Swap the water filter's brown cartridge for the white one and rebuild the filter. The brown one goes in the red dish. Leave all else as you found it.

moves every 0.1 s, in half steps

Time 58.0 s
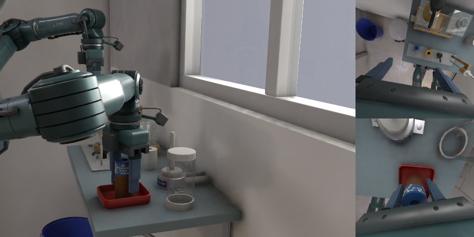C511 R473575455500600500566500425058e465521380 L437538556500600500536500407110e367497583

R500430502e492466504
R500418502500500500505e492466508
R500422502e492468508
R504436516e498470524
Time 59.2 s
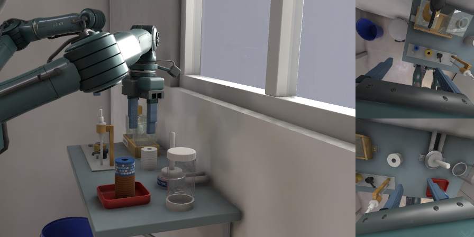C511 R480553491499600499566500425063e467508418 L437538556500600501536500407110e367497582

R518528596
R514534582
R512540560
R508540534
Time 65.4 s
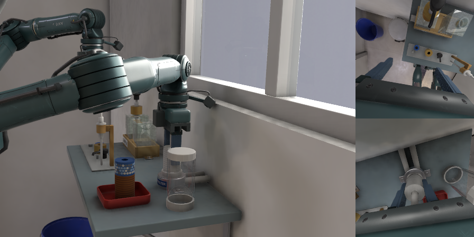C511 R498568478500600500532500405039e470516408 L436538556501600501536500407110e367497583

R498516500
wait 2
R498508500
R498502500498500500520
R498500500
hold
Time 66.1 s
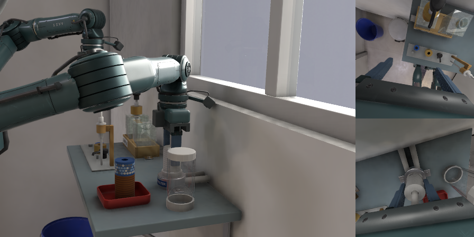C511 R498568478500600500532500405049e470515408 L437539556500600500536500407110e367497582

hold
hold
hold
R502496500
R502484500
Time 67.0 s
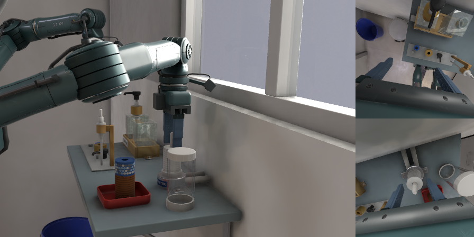C511 R498556478500600500532500405059e468511409 L437538556500600501536500407110e367497582

R496426496
R480444482
R462464464
R442484446e486486426
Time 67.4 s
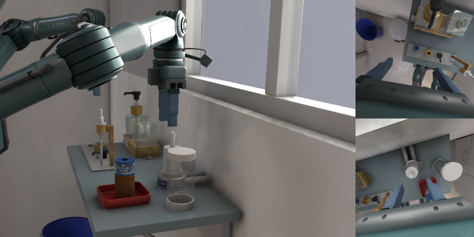C511 R494544474500600500532499405059e466506406 L437538556500600500536500407110e367497583

R428500434e484492412
R424518430500500502500e484506410
R428530434e482514414
R444542450
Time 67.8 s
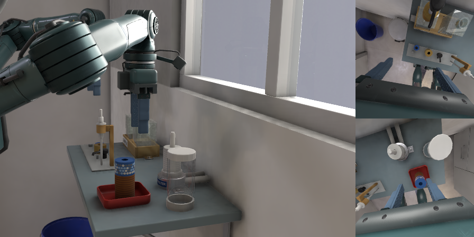C511 R479546460500600500532500405059e462506388 L437539556500600500536500407110e367497583

R462546466
R480542482
R494530494
R500516500
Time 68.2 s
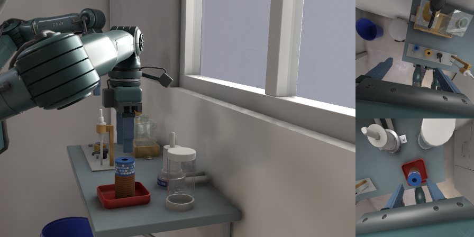C511 R473555455500600500532500405059e461510381 L437538556500600500536500407110e367497583

hold
hold
hold
R500510500
R498524500
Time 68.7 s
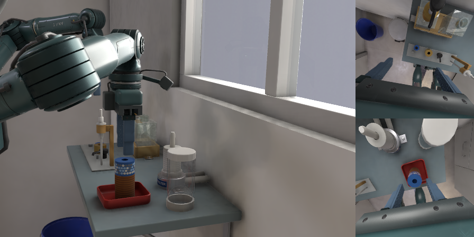C511 R473556455500600500532500405059e462510381 L437538556501600500536500407110e367497583

R498540500
R500548500
R500542500
R500528500
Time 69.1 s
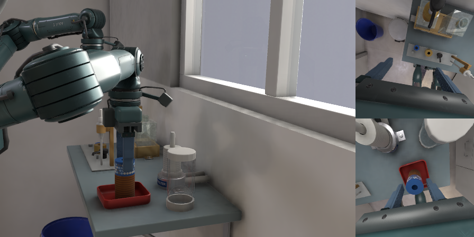C511 R473565455499600500532500405059e463514381 L437538556500600500536500407110e367497583

R500514500
hold
hold
R500500500500500500468
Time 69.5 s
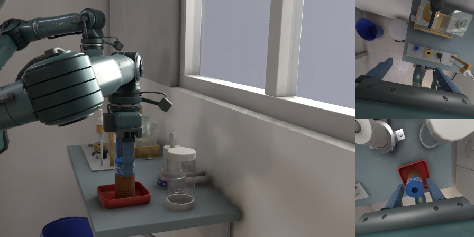C511 R473567455500600500532500405059e463515381 L437538556500600500536500407110e367497583

hold
hold
hold
hold
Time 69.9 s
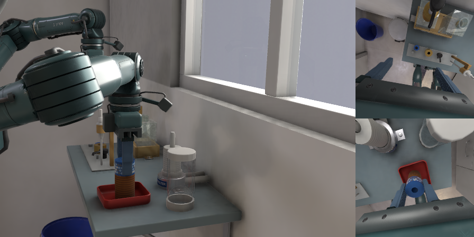C511 R473567455500600500532500405041e463515381 L437538556500600500536500407110e367497583

hold
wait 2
R500486500
R502468502e494482502
R506444506e492472508
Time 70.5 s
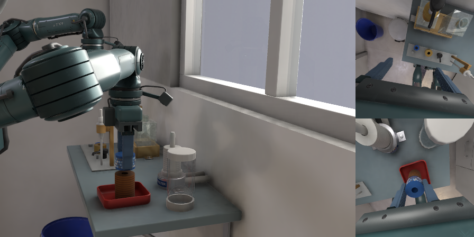C511 R474562456500600500532500405041e463513381 L437539556500600500536500407110e367497583

R514430514e496470518
R532426530e502470538
R550430544e508470558
R562440556e510474572
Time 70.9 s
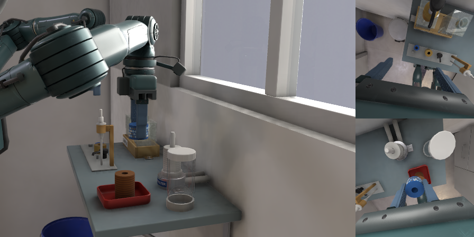C511 R482547463499600500532500405041e463507389 L437538556501600501536500407110e367497582

R566450560e510480580
R568462562e506486584
R566474558
R550492544
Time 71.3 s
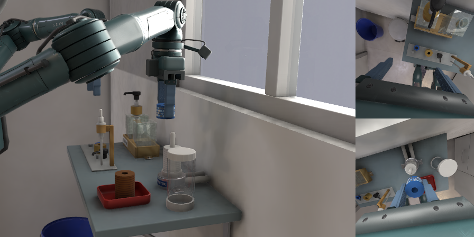C511 R495539475499600500532500405041e465504407 L437539556500600501536500407110e367497583

R532510528502500498500
R516520514
R506522504
R500514500
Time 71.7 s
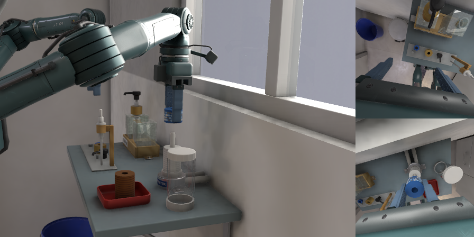C511 R498543478500600500532500405041e466505412 L437538556500600501536500407110e367497582

hold
hold
hold
R500514500
R500526500
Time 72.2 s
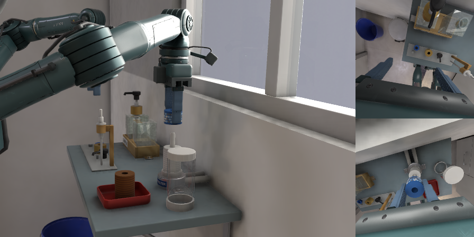C511 R498544478500600501532501405041e466506411 L437538556501600500536500407110e367497583

R500530500
R500528500
R500530500
R500532500
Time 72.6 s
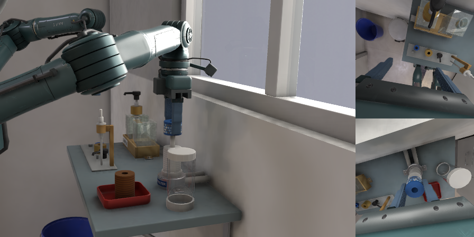C511 R498551478500600501532501405041e467509410 L437538556501600500536500407110e367497583

R500532500
R500530500
R500524500
R500518500
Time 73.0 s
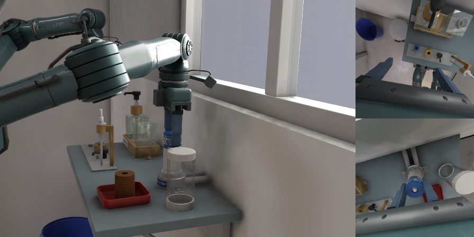C511 R498557478500600500532500405041e469512409 L437538556500600500536500407110e367497583

hold
R500504500
hold
hold
R500500500
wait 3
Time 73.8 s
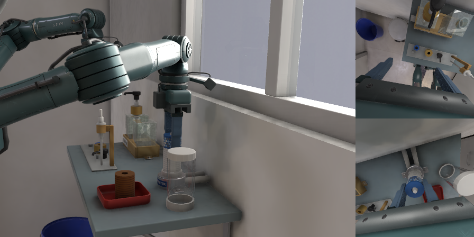C511 R498558478500600500532500405041e469512409 L437538556500600500536500407110e367497583

R500500500500500500516
hold
hold
hold
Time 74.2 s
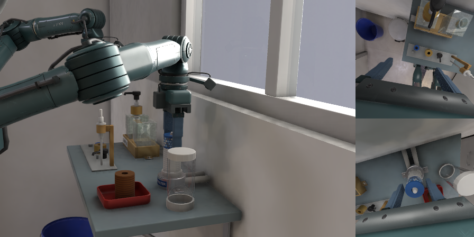C511 R498558478500600500532500405057e469512409 L437538556500600500536500407110e367497583

R500494500
R500480500
R500464500500500500519
R500448500
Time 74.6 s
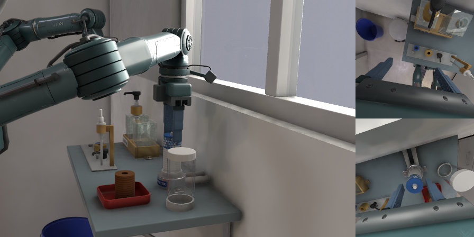C511 R498552478500600500532500405061e468511410 L437538556500600500536500407110e367497583

R502442490
R506446472
R510458446
R514474422
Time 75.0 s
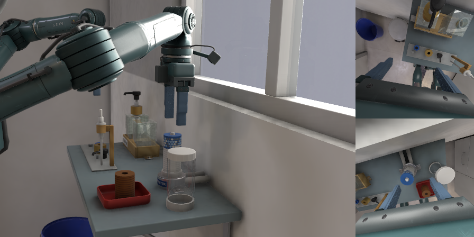C511 R500542470500600501532500405076e466507407 L437538556500600500536500407110e367497583

R516488408
R516500404e488504424
R514510416
R510522440
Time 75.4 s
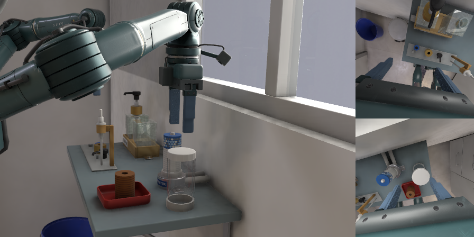C511 R503542451500600501532501405076e464508391 L437538556501600500536500407110e367497583

R506528464
R502528484498500500500
R500522496
hold
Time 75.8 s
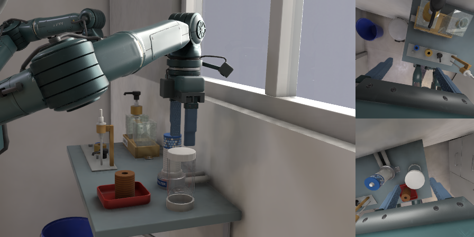C511 R503548448500600500532500405076e464511386 L437538556500600500536500407110e367497583

hold
hold
R500514500
R502532500
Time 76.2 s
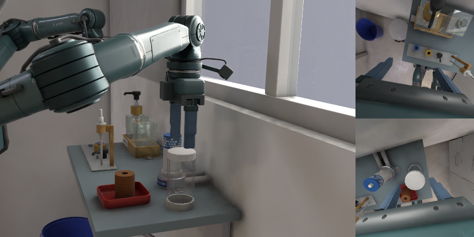C511 R503550448500600500532500405076e464512386 L437538556501600500536500407110e367497582

R502554500
R500566500
R498556500
R500538500
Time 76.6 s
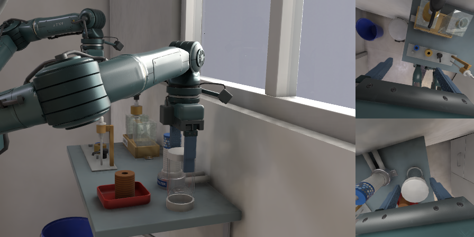C511 R504562448500600500532500405076e465517384 L437538556500600501536500407110e367497582

R500520500
hold
hold
R500498500500500500470
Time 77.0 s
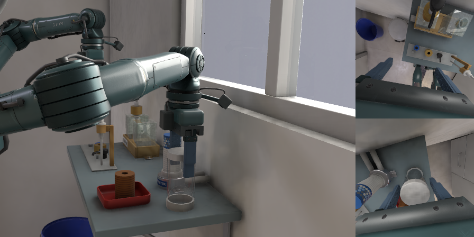C511 R504563448500600500532500405075e465518383 L437538556501600500536500407110e367497582

hold
R500500500
hold
hold
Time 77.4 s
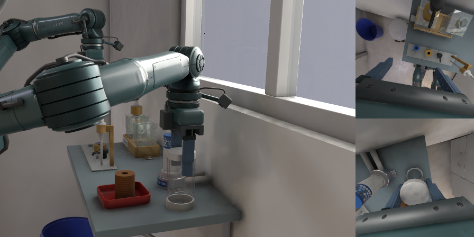C511 R504563448500600500532500405057e465518383 L437538556500600500536500407110e367497582

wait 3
R500486500
R500466500
R500438502500494500500e494470510
R500418506500486500500e492460518
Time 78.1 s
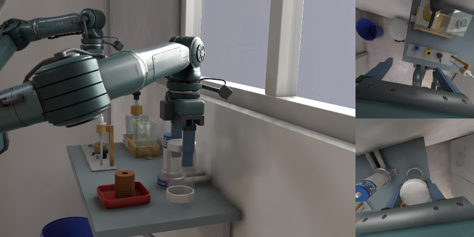C511 R504556448500600500534500406057e465515385 L437538556500600501536500407110e367497583

R498404514500482500500
R496402524500478500500
R494404536500476500500
R492410548500476500500
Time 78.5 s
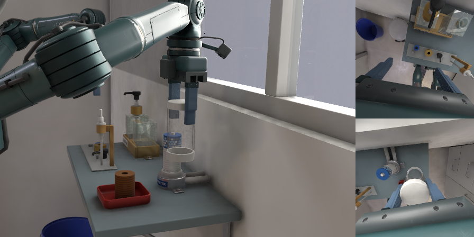C511 R503536453500600500548500412057e464506393 L437538556500600501536500407110e367497583

R490420562500476500500
R488432572500476500500
R486450582500478498500
R486470584500480498500
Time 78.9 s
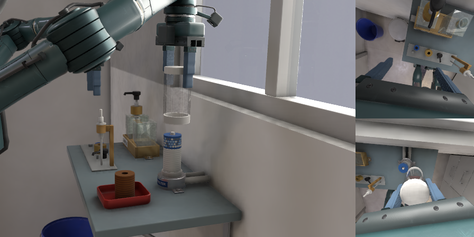C511 R500521468500600500563500422057e462499411 L437538556500600501536500407110e367497582

R490498566500482500500
R494522540500486500500
R498530518502492500500
R498524506502496500500
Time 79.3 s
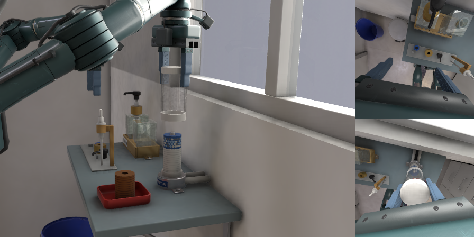C511 R498523478500600500571500429057e462500419 L437538556500600501536500407110e367497582

R498514500500498500500
hold
hold
hold
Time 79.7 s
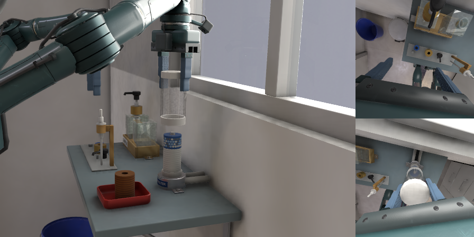C511 R498525478500600500571500430057e463501418 L437538556500600500536500407110e367497583

R500514500e500500492
R500532500
R500540500
R502544500
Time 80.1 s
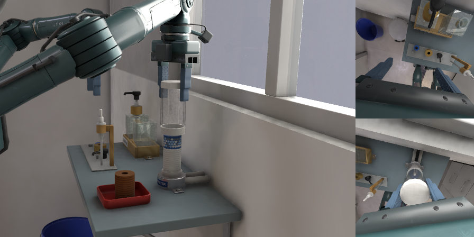C511 R498532478500600500571500430057e464502416 L437538556500600500536500407110e367497583

R500554500
R500566498
R500572498
R500570500
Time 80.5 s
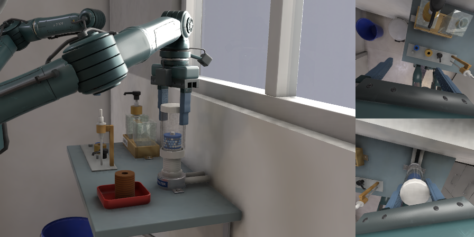C511 R498546478500600500571500430057e467508412 L437538556500600500536500407110e367497583

R498552502
R498534500
R500522500
R500516500
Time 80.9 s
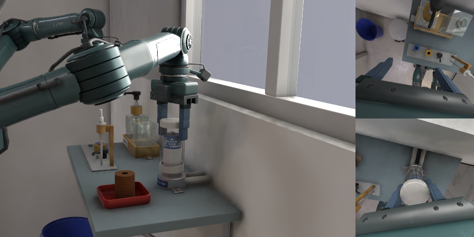C511 R498554478500600500571500430057e469512410 L437538556500600500536500407110e367497583

R500508500
hold
hold
R500504500500522500500e498494500
R500504500500550500500
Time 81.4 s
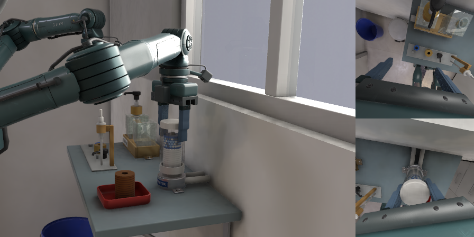C511 R498554478500600500563500422057e469512410 L437538556501600500536500407110e367497583

R500504500500580500500
R498504500500600500500
R498504500500610500500e494484500
R498502500498612500500
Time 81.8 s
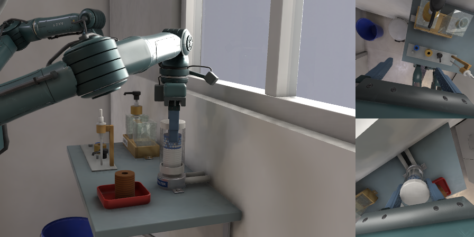C511 R498554478500600500495500400057e468510410 L437539556500600500536500407110e367497583

R498502500498614500500
R498502500498614500500
R498502500498612500500e492482504
R498502502498612500500
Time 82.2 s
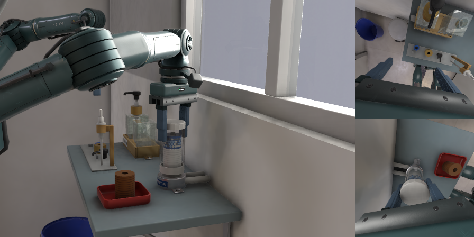C511 R498554478500600501423501436057e466507409 L437538556500600501536500407110e367497582

R498502502498612500500
R500502502498612502500
R500502502498612502500e490480508
R500502502498612502500
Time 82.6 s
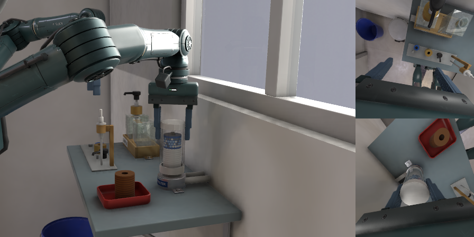C511 R498554478501600501401501514057e465503410 L437538556501600501536500407110e367497582

R500502502498612502500
R500502502498612502500
R500502502498612502500
R500502502498612502500e488478514
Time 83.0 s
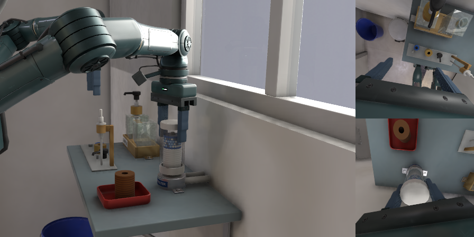C511 R498554478501600501443500582057e463500411 L437538556501600501536500407110e367497582

R500502502498612502500
R502502502498612502500
R502502502498612502500
R502502500498612500500e494492508
